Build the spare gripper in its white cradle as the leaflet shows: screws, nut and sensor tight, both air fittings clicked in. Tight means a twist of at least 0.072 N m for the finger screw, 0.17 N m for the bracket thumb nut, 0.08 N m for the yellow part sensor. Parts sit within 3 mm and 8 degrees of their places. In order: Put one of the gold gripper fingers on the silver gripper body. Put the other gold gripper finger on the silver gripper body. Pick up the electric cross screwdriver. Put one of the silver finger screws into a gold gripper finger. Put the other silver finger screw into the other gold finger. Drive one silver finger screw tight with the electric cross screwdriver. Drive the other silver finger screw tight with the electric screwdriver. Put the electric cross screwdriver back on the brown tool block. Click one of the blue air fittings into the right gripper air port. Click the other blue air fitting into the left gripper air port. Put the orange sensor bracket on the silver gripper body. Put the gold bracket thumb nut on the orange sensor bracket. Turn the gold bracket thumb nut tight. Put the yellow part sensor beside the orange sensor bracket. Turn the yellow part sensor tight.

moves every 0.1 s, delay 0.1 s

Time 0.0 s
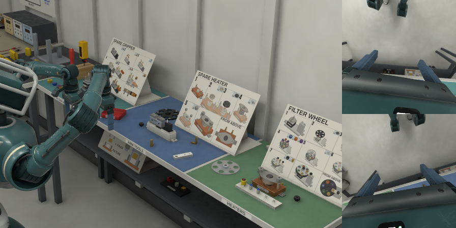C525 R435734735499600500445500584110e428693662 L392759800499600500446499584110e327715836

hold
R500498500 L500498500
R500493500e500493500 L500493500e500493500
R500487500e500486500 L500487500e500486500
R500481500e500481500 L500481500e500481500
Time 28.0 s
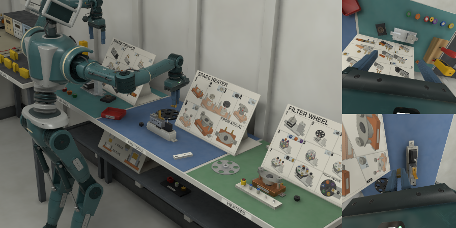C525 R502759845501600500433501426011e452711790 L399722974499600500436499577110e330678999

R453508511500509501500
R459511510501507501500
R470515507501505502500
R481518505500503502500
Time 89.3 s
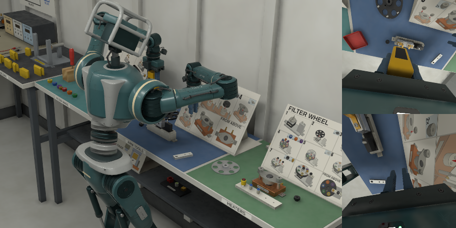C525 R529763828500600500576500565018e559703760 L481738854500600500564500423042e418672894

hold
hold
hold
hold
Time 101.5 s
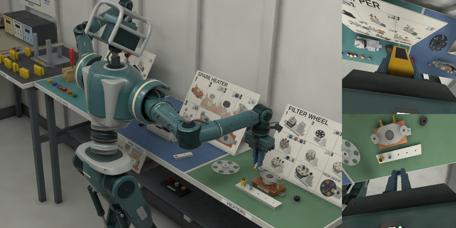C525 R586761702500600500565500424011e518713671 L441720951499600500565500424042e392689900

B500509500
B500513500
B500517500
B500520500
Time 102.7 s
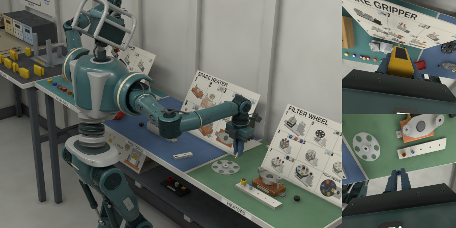C525 R567761725500600500565500424011e498713695 L422720974499600500565500424042e372689924

B500538500
B500538500
B500538499
B500538499
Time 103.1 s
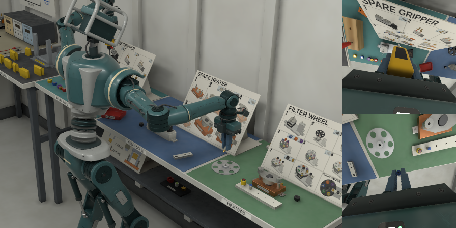C525 R556761738500600500565500424011e487713708 L411720987500600500565500424042e361689937

B500537500
B500535500
B500534500
B500532500
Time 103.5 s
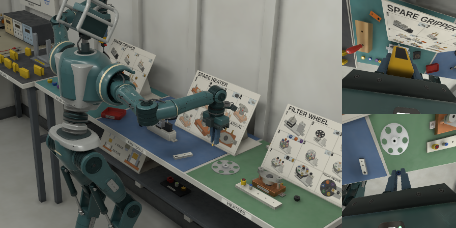C525 R545761751500600500565500424011e477713720 L400720999500600500565500424042e351689949

B499530500
B499527500
B500524500
B500521500
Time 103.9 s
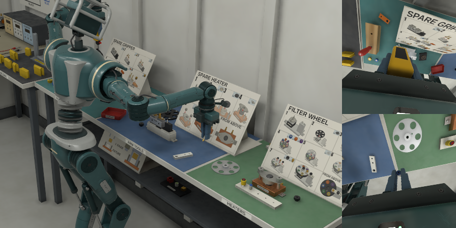C525 R537760760500600500565500424011e469713729 L393720999500600500565500424042e343689959

B500519500
B500515500
B500512500
B500508500
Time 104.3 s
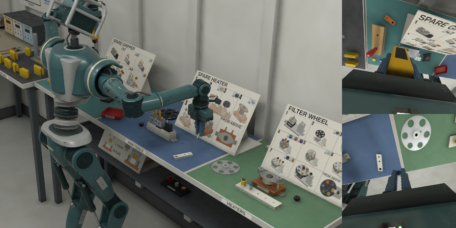C525 R532760766500600500565500424011e464713735 L387720999500600500565500424042e338689964

B500504500
hold
hold
L495502506
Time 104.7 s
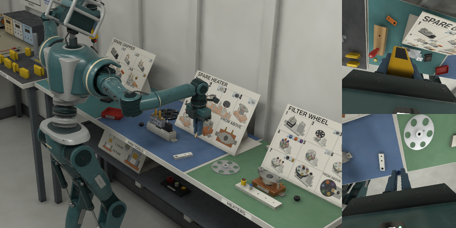C525 R531761767500600500565500424011e463713735 L387720999500600500565500424042e338689965

L488506514
L480511523
L475514530
L473516533
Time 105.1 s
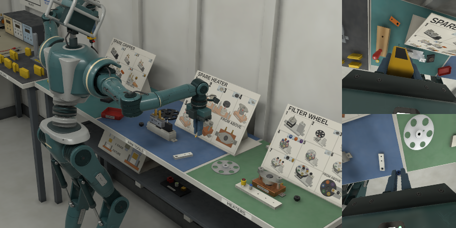C525 R531761767500600501565500424011e463713735 L380724999500600499565500424042e339691966

L474516533501500500500
L478516528
L482517521501499500500
L488518514
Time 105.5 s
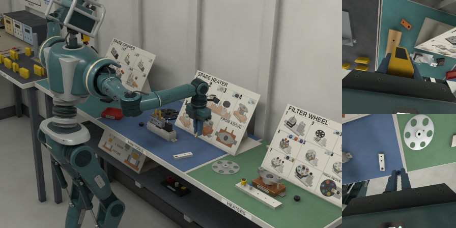C525 R531761767500600500565500424011e463713735 L369733999500600500565500424042e345693968

L494518508501500500500
L498514503
L500509500
hold
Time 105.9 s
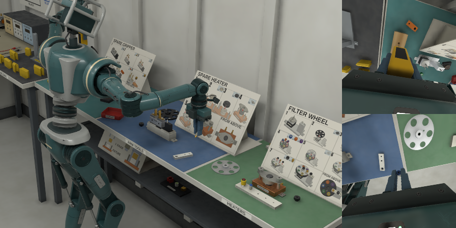C525 R531761767500600500565500424011e463713735 L367740999500600500565500424042e344696968

L500500500
hold
hold
L500500499
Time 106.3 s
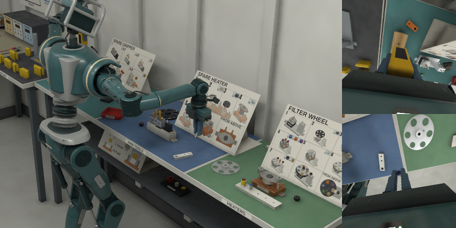C525 R531761767500600500565500424011e463713735 L367740999500600500565500424042e345697968

L499502499
L498502500
L499502500
hold
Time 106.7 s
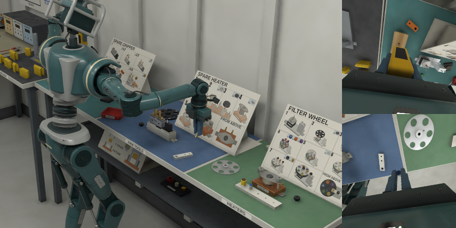C525 R531761767500600500565500424011e463713735 L366741999500600500565500424042e344697968

hold
L500499499
hold
hold
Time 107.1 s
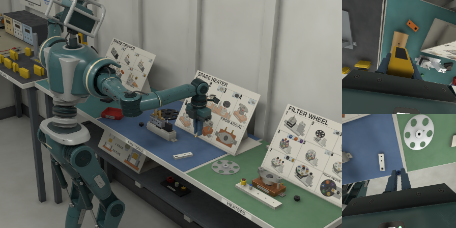C525 R531761767500600500565500424011e463713735 L367742999500600500565500424042e343697968

L500498500499501500500
L500499500
L501500500500500501500
L500501500500500501500
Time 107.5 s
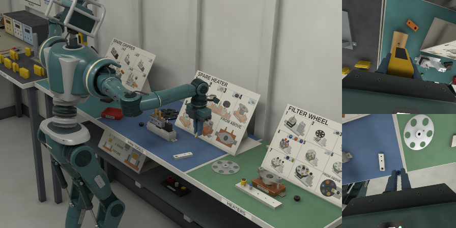C525 R531761767500600500565500424011e463713735 L367742999499600500565500424042e345697968

L500502500
L500502500
L500502500
hold
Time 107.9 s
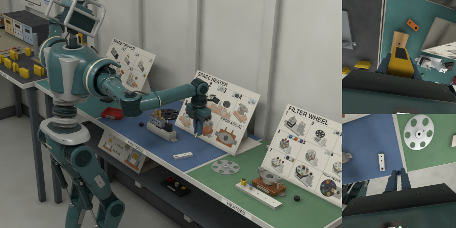C525 R531761767500600500565500424011e463713735 L367743999499600499564500424042e345698969

hold
L500499499
hold
hold
L500504500
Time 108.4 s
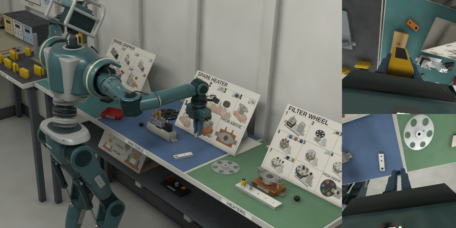C525 R531761767500600500565500424011e463713735 L367743999499600499564500424042e344698969

L500510500
L500516499
L500520499
L500520500
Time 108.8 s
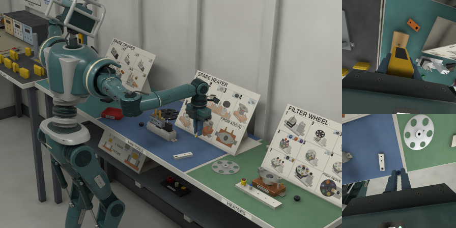C525 R531761767500600500565500424011e463713735 L367750999499600499564500423042e342701969

L500518500
L500514500
L500510500
L500506500
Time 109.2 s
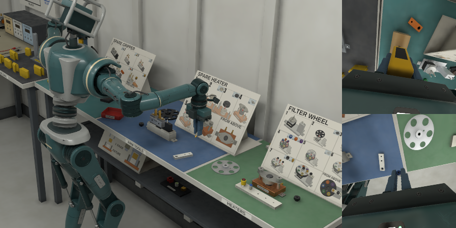C525 R531761767500600500565500424011e463713735 L367757999499600499564500423042e341703969

L500503500
hold
hold
hold
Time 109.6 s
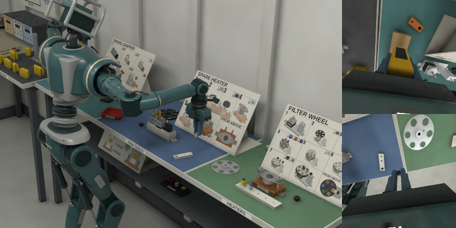C525 R531761767500600500565500424011e463713735 L367759999499600499564500423042e341704969

L500499500500500500524
hold
hold
hold
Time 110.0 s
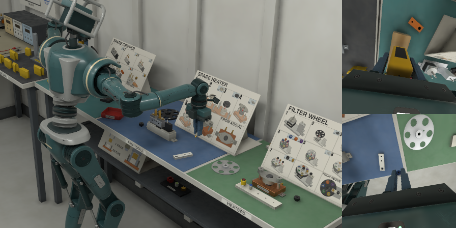C525 R531761766500600501565500424011e463713735 L367758999499600499564500423064e341704969

hold
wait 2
L500498500
L500493500
L500488500
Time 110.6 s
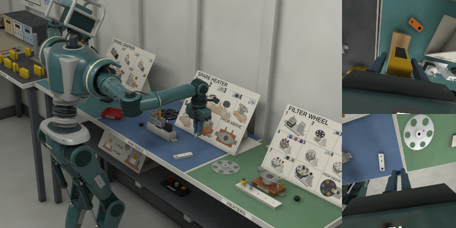C525 R531761766500600500565500424011e463713735 L367758999499600499564500423066e342703969

L500482500
L500476500
L500471500
L500467500
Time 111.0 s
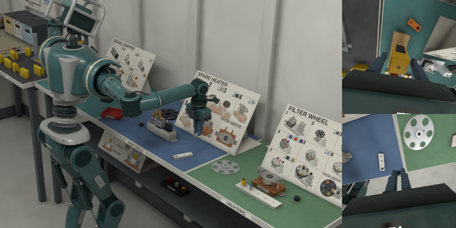C525 R531761766500600500565500424011e463713735 L367747999499600499564500423066e344700969

L500469500
L500476500
L500486500
L500495500
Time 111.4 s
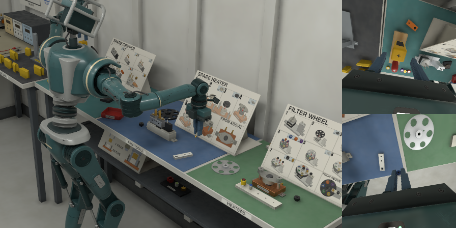C525 R531761766500600501565500424011e463713735 L367737999499600499564500424066e348695968

L500499500
hold
hold
R500500510501494499500 L500490500
R500499522502487497500 L500481500
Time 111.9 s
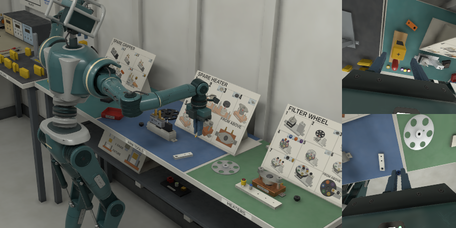C525 R531761767500600501566500425011e464713736 L367736999499600499564500424066e349695968

R500499535502479495500 L501477500
R499499544503473494500 L500479501
R499498548503471493500 L500488501501500500500e516492499
R499498548503471492500 L500497500e499496500
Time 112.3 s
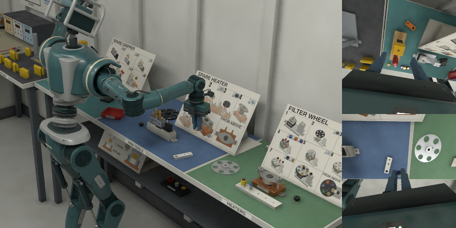C525 R531760783507600506587497451011e467713737 L367726999500600500565500424066e359690968

R496498546502471492500 Le496500501
R494498546501471491500 L500500500
R491498544501472491500
R486498542500472491500
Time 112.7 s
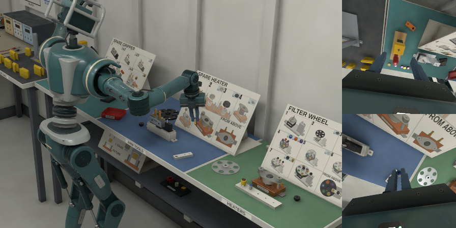C525 R529759804516598513599485493011e472713740 L367726999499600500564500424066e358690968

R482498541499472490500
R480498539499472489500
R480498539498472489500
R480498540498473488500
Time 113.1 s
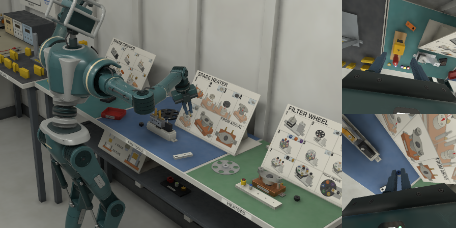C525 R520758824525595521586469540011e477712744 L367726999499600500564501424066e358690968

R480498539497473488500
R479498539496473488500
R479498539496474487500
R479498539495474486500e524499525
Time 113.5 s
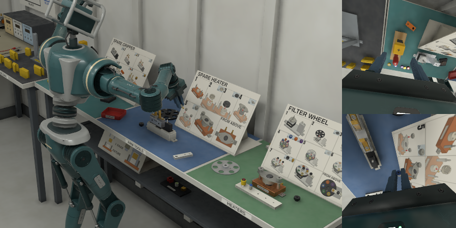C525 R512758839532591527560459569011e486713752 L367726999499600500564501424066e357690968

R480498539495474486500e526497530 Le501499501
R480498540494475486500
R480498539493475485500
R479498539493475485500
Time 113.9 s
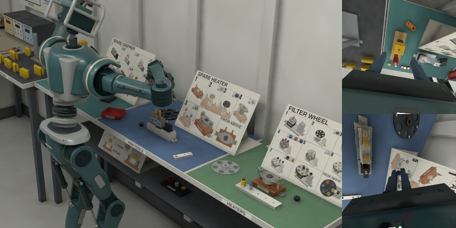C525 R503757857539586533519457588011e498712767 L367726999499600500564501424066e357690967

R478497539493476484500
R479497540492477483500e521495553
R479498540491477483500e516492557
R479497539491477483500
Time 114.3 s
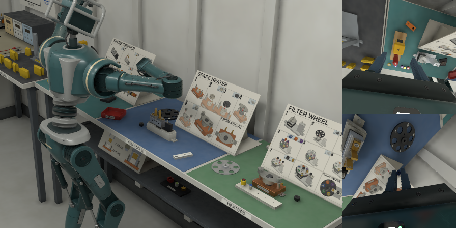C525 R492756876548578540471472591011e506710791 L367726999499600500565501424066e357690968

R479497539491478483500
R480498537490479483500
R483498531492483486500
R488498522495489490500
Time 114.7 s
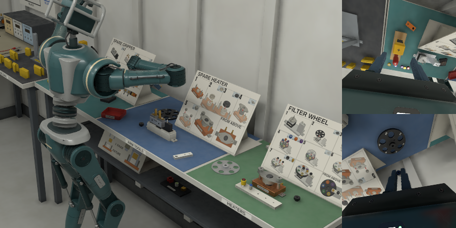C525 R484755892553572545439495579011e507707814 L367726999499600500564501424066e357690968

R494499510497494494500
hold
R500500500
hold
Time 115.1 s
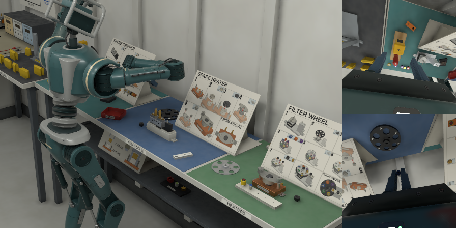C525 R482755895554570546435500576011e506706818 L367726999499600500564501424066e357690968

hold
B499498500
B496494500
B494489500
B491485500
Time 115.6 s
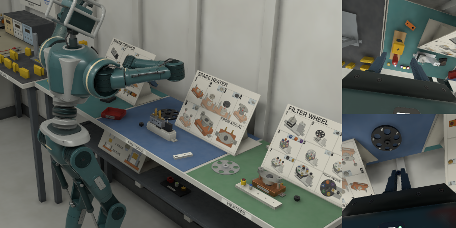C525 R483755891554570546435500576011e507706815 L367726999499600500565500424066e357690965

B489481500
B487477500
B485473500
B483470500
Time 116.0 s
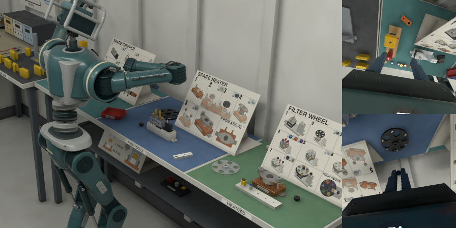C525 R485755879554570546435500576011e509706804 L370726999499600500564500424066e359690954

B482468500
B481467500
B480465500
B479464500
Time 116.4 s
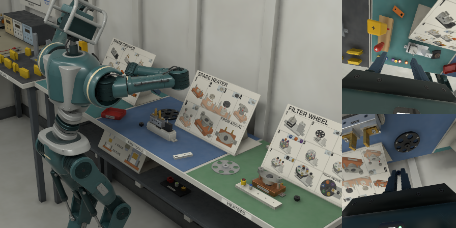C525 R488755862554570546435500576011e512706787 L373726999499600500564500424066e362690937

B478463500
B479463500
B479463500
B480464500
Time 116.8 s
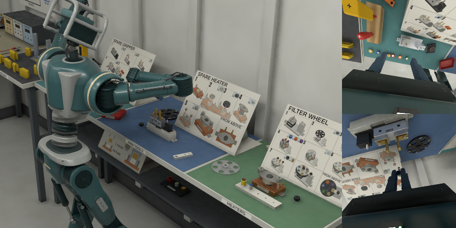C525 R491755843554570546435500576011e515706769 L376726988499600500564501424066e366690918

B481466500
B482468500
B483471500
B485474500
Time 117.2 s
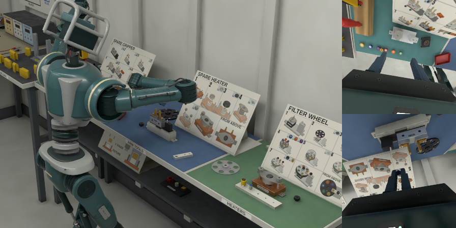C525 R494755827554570546435500576011e518706753 L379726972499600500564501424066e369690902

B487478500
B489481500
B492486500
B494490500
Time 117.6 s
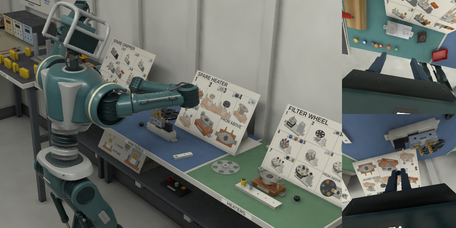C525 R496755819554570546435500576011e520706743 L380726964499600500564501424066e370690892

B497494500
hold
hold
hold
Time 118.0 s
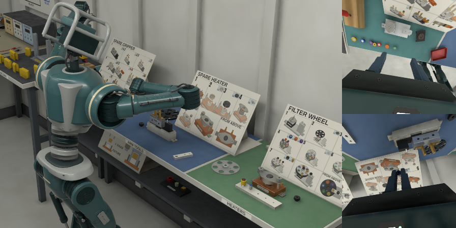C525 R496755818554570546435500576011e520706741 L381726963499600500564501424066e371690891

hold
hold
hold
hold
R496505503 L506502494499503500464
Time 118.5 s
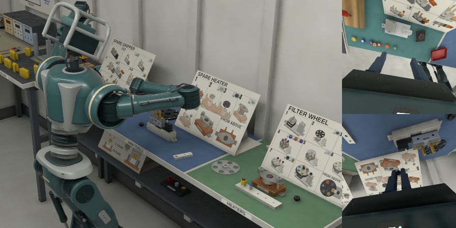C525 R496755818554570546435500576011e520706741 L381726963499600500564500423066e371690891

R492511507 L513504486499506499500
R487519512 L519507478499509498500
R482526516 L526510469498512498500
R479531518 L532511464498514498500
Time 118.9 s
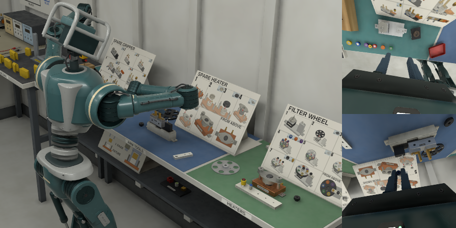C525 R490763823554570546435500576011e518711751 L389729953501600498554498416036e355691889

R478533519 L534512462497515497500
R480531519 L535512461497516496500
R485528517 L535513461497516496500
R492525513 L535512461498516497500e498501500
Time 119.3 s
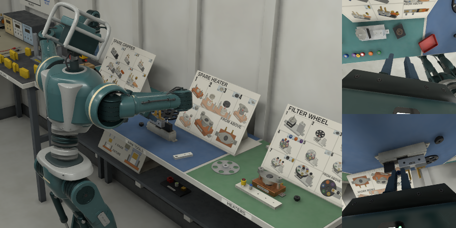C525 R482776831555570546435501576011e512720764 L404735937504600494532493405030e349694889

R498522510500500501500 L536512461498516496500e501499500
R502516507 L536512461497515496500
R503510504 L535513461497515496500
R502506502 L535513462498516495500
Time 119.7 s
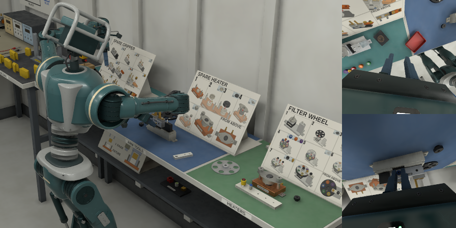C525 R482784834554571546435500576011e511724766 L422741918508599489505489401030e350694889

R501503501 L535513461499516495500
L536512461499516496500
L535512461498515496500e518496503
L535512462499515495500e520494502
